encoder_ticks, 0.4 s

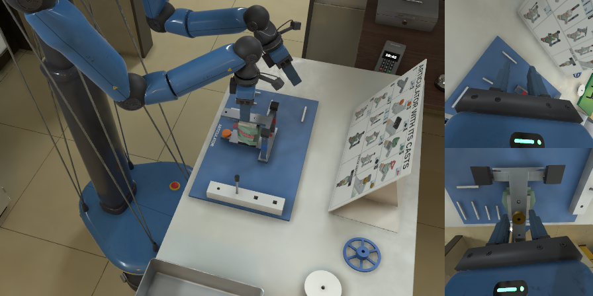R joints -35 17 93 0 -110 -160, 449 46 152, 0 -1 -100, 27 -96 1, 41. L joints 1 -3 112 0 -75 -142, 540 219 163, 57 0 -82, 51 -79 35, 38. Torso joints 834. Base. Camera 769 -832 1157, -26 56 -78, 92 39 -2
1645,2244,3101,2046,794,227,41,2054,2018,3326,2049,1199,428,38,834,0,0,2048

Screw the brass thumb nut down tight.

1645,2242,3094,2046,804,233,20,2054,2018,3326,2049,1199,428,38,834,0,0,2048
